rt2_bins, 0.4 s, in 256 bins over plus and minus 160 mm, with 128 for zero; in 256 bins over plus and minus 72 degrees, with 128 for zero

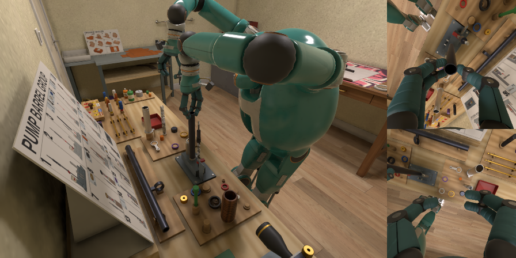R 445 -109 334, 21 16 -97, 58 -82 -1, 44, tips 0 -31 129, 12 30 131, -12 30 131. L 403 92 263, 0 -1 -100, 71 71 0, 16, tips 0 17 144, 12 -17 146, -12 -14 145. Base. Camera 542 733 617, -19 -82 -54, -97 23 -1

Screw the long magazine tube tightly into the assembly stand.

0 128 128 128 128 128 128 165 128 128 128 128 128 128 128 128 128 128 127 128 129 127 45 253 128 128 128 128 128 128 128 128 128 128 128 128
